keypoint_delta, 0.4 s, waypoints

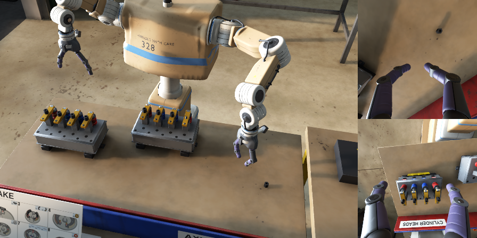R -433 844 1213, 0 100 0, 94 0 -34, 126, tips 0 -74 146, 0 74 147. L 251 1007 857, -1 100 0, 53 1 -85, 29, tips 0 23 146, 0 -23 146. Base. Camera 1142, 0 68 73, 100 -1 0

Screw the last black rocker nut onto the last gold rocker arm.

R500500500t500500500i500500500 L602557471521500514481500484t500500500i500499501 B500500500
